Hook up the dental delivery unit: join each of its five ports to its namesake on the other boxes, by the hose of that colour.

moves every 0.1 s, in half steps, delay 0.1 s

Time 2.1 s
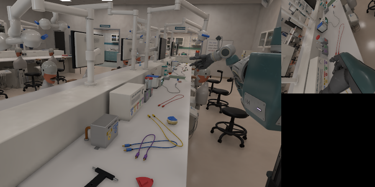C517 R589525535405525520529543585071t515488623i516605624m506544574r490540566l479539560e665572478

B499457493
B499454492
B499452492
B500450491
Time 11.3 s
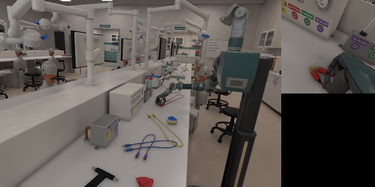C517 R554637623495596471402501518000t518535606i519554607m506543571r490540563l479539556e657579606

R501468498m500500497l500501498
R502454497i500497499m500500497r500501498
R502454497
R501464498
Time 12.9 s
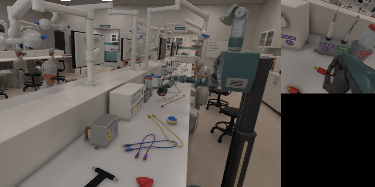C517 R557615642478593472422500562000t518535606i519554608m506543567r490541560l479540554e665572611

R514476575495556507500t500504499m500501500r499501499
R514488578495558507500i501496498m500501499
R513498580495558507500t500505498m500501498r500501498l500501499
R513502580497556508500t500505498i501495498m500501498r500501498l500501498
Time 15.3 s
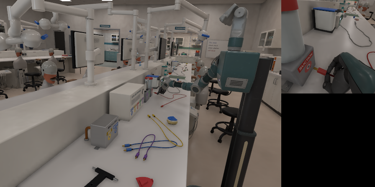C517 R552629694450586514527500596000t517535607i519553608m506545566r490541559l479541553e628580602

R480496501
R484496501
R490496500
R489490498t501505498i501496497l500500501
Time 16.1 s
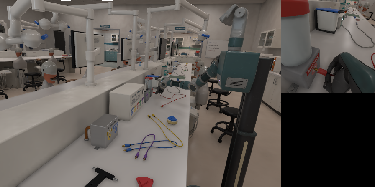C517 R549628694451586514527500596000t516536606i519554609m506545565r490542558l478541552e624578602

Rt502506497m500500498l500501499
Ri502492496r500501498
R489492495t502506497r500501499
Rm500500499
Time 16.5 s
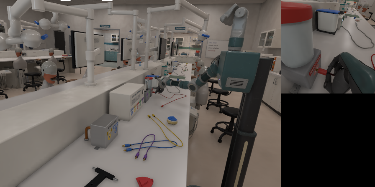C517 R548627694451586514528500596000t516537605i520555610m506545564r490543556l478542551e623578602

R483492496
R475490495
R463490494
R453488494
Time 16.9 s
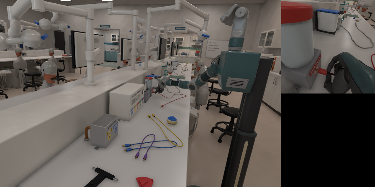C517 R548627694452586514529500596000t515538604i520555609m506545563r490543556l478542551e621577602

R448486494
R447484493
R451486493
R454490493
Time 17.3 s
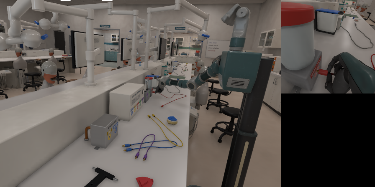C517 R547626695452586515529500596000t511537604i520556609m506545563r490543556l478542551e618575603

R460496494
R473502496
R486500495
R501500496
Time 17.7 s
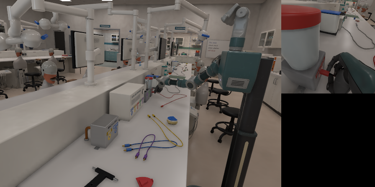C517 R545626695451586515528499596000t510537603i520557610m506545563r490543556l478542551e617574603

R508500496e524506507
R511500495
R506500495
hold
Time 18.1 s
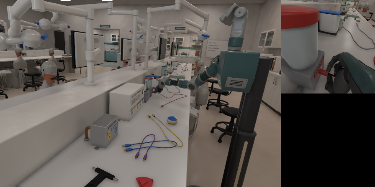C517 R545626694450586514527499596000t512536604i520557610m506545563r490543556l478542551e621576603

hold
R500500493t506505499i500491494
R503500492t505500501i499497496m500499504r500499502l500500501
R506500492t504494501i498506497m500498508r500499505l500499504
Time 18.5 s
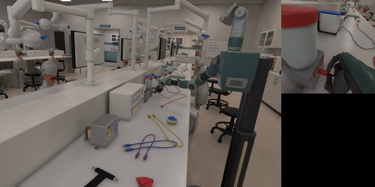C517 R546626694451586514527499596000t515536605i520556609m506544564r490543557l478542552e622576603

R507496493t502491503i498511499m500498508r500498505l501498505
R509488494t502490503i498512500m500500506
R515480493t501495500i499506500m500501504r500500502l500500502
R521464490500496500500t500499499m500501503r500500502l500500502
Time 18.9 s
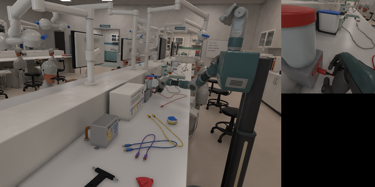C517 R547624693450586514527500596014t518526608i517568608m506543572r490541562l478540556e625578603

R527452485500490500500i500499500r500500502
R533446477499478497500r500500502
R537454467499466497500r500500502l500500501
R543464459498454496500
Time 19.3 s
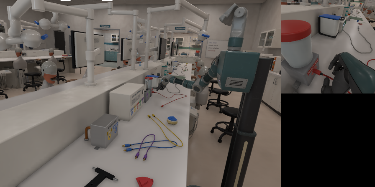C517 R554615689450586507514499599013t517527607i517567608m506543574r490541564l478540558e637580605

R546476454498450496500r500499501l501500501
R547482452501450496500r500499501
R541486455501454496500l501499501
R531486465499464497500
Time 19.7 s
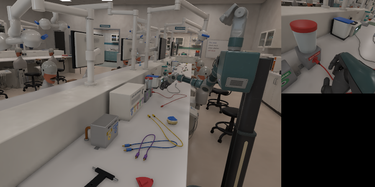C517 R563611680454588491480499598013t517527607i517567608m506543574r490540566l479540559e656577608

R520488478500476500500
R512494486500488500500
R505496493
hold
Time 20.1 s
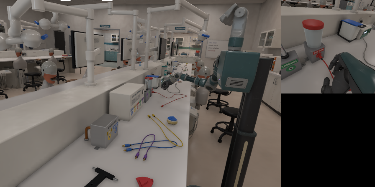C517 R565610677455588486469500595013t517527606i517567608m506543574r490540566l479539560e660575609

hold
B500503500
B501514500
B501530500
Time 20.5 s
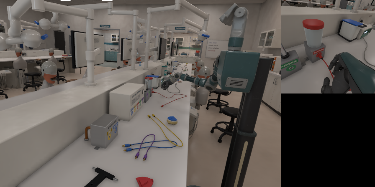C517 R564611675455588485469500595013t517527606i517567608m506543574r490540566l479539560e660575607

B502546500
B503557501
B503561501
B503559501
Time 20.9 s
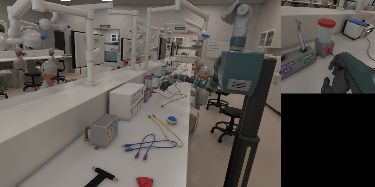C517 R557610655455588486469500595013t517527606i517567608m506543574r490540566l479539560e653575587

B502552500
B502540500
B501525500
hold
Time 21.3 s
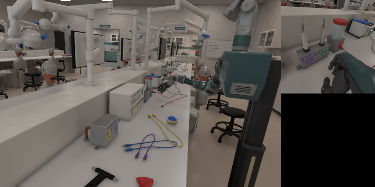C517 R552610638455588486469500595013t517527606i517567608m506543574r490540566l479539560e647575570

hold
hold
hold
hold
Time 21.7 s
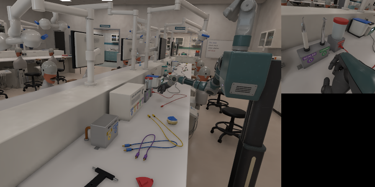C517 R552610639455588486469500595013t517527606i517567608m506543574r490540566l479539560e647575571

hold
hold
hold
hold
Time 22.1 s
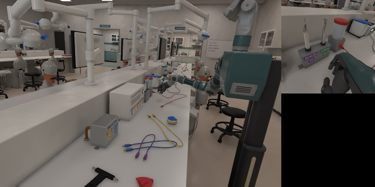C517 R552610638455588486469500595013t517527606i517567608m506543574r490540566l479539560e647575570

hold
R510500490500494500500
R516504480501486498500
R530510467501474498500
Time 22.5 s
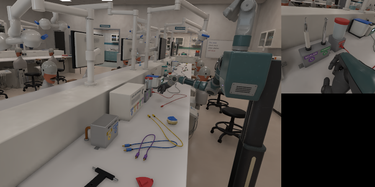C517 R553611637457589484465500594013t517527606i517567608m506543574r490540566l479539560e649575570

R542514456501462498500
R548522451502454497500
R545532453502452497500
R536544459502454497500
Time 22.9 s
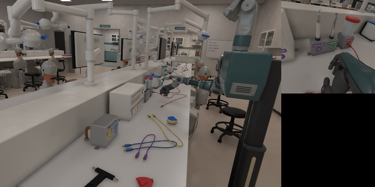C517 R562616628465590474439500580013t517527606i517567608m506543574r490540566l479539560e659572569

R527552468501456498500
R520544478501466498500
R513530485501478498500
R507512490503490499500
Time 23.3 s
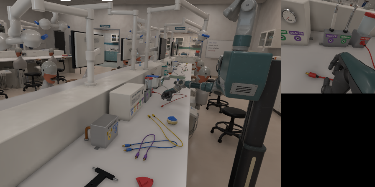C517 R567625623473591467422500563013t517527606i517567608m506543574r490540566l479539560e659574568

R502502494502496501500
hold
hold
R495506494502498497500
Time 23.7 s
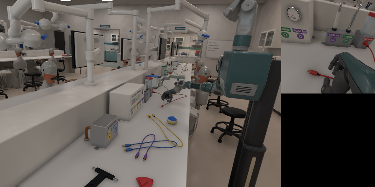C517 R567625622474591467421499561013t517527606i517567608m506543574r490540566l479539560e659574568

R487516487506494495500
R478532480511492491500
R474542475514490490500
R479542478513492492500
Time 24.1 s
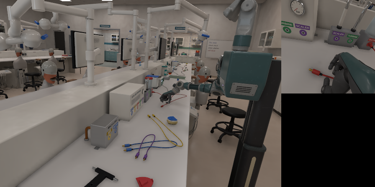C517 R563631620480594472418500557013t517527606i517567608m506543574r490540566l479539560e656575568

R487536484509496494500
R496524492505498496500
R501514496
hold
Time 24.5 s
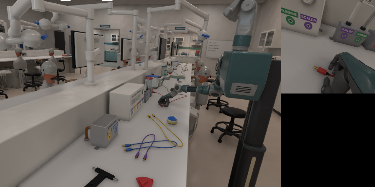C517 R561637618484596475417500555013t517527606i517567608m506543574r490540566l479539560e653577567

hold
hold
R503502495t500505500i500495500
R503498495
hold
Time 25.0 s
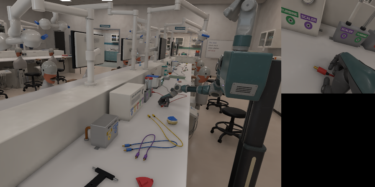C517 R561637618484596475417500555008t518530606i518563608m506543574r490540566l479539560e654577567

R502500497i501495500
hold
Rt500502500i501495500
Rt500502500i500495500
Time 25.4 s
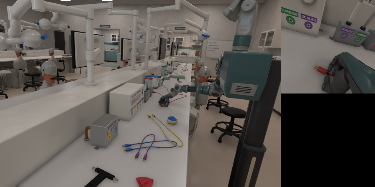C517 R562637618484596475417500555003t518533606i519559607m506543574r490540566l479539560e654577567

Rt500503500
Rt500503500i500496500
Rt500503500i501496500
Rt500499500i500499500
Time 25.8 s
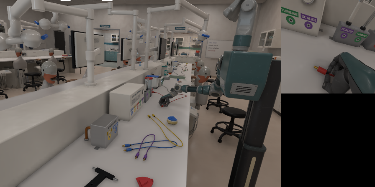C517 R562637618484596475417500555000t518535606i519554608m507543574r490540566l479539560e654577567

Rt500502499i500497499m500500499r500500499l500500499
R502494497t501505497i501495497m500500497r500500497l500500497
R502486497t500507497i501494497l501500497
R501468498t500505498i501495498m500500497r500500497
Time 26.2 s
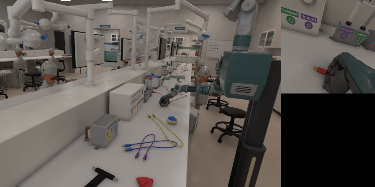C517 R562636618484595475417501555000t518536606i519553607m507544572r490540564l479539557e654577567

R499454497t500503499i500497499m500500497r500500497l501501497
R499452497m500500497
R501462496t500503499m500500497r500501497
R501478498m500500497l500501499
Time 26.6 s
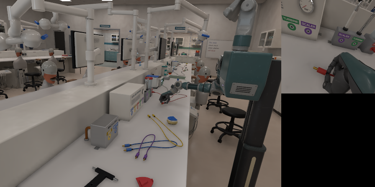C517 R561628618484596475417500555000t518536606i519553608m507544568r490540561l479540554e657574569

Rr500501499
R502498497
hold
R501496496
R495490487500508500500
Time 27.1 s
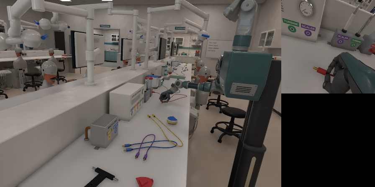C517 R562627618484595475417500555000t518535606i519553608m507544566r490541560l479541554e657573569

R487480477499518502500
R475466456495530504500
R464454439494542505500
R456448426493550507500m500500501
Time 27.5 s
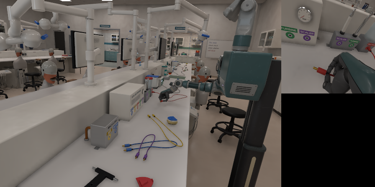C517 R557621610477595476429501570000t518535606i519553608m507544566r490541560l479541554e659575567

R452450421494554508500t500504498i501496498m500501500r499501499
R449462416494556508500t500505498m500501499l500500499
R445478414496558509500t500506498i501495497m500501498r500501498l500501498
R444492413496558509500i501494497m500500497r500501498
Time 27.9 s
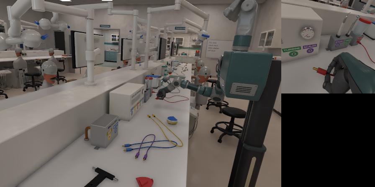C517 R544613592462591486466500594000t517536606i519553608m507545565r490542558l478541552e651588556

R445504411498556511500t501507497m500500498r500501498
R445518411499556512500i501493496m500500498r500501498l500500499
R445532414499556512500
R446540419500552510500i501494497
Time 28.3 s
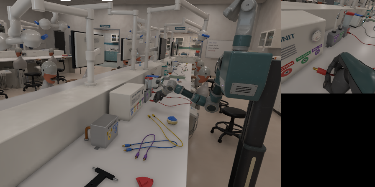C517 R534616577453588499500501600000t518536606i519553608m507545563r490543556l478542551e634601535

R447544429502548508500t500505497e427518426
R449546450503536507500t500505498i501495498e443500478
R455544477502522504500t500504498i501496498e457490514
R469536496502510501500m500500502r500500501l501500501e470490518
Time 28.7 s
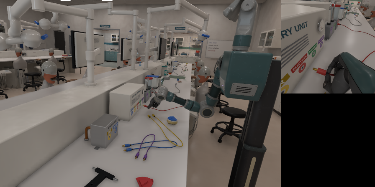C517 R523626567450586513526500597000t517536606i519553609m507545563r490543556l478542551e622603527

R480524501r500499502e480494508
R491510499m500500503l501499502e491498503
Rr500499502
hold
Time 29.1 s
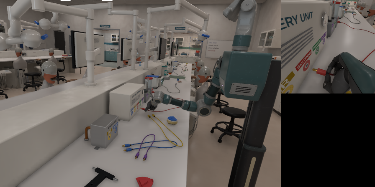C517 R520629568451586514527500596000t517536606i519553609m507545566r490542559l479541553e619602528

hold
R491496506
R480496511
R476496510
R479498505
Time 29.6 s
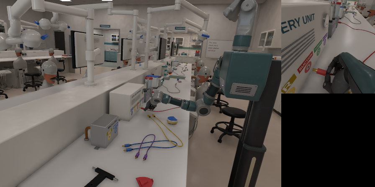C517 R517629569451586514527500596000t517536606i519553609m507545566r490541559l479541553e616601529

R484498501
R490496500
R492492497
R493488493
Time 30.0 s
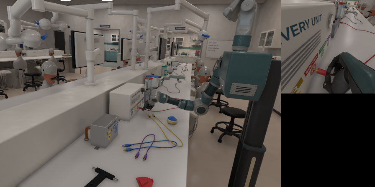C517 R514628570451586514527500596000t517536606i519553609m507545566r490541559l479541553e613600529

R489486488
R485484487t502505498i501494497m500500499r499501499l500500499
Rt502506498m500500498r499501498l500501499
Rt502506497i501493496l500501498
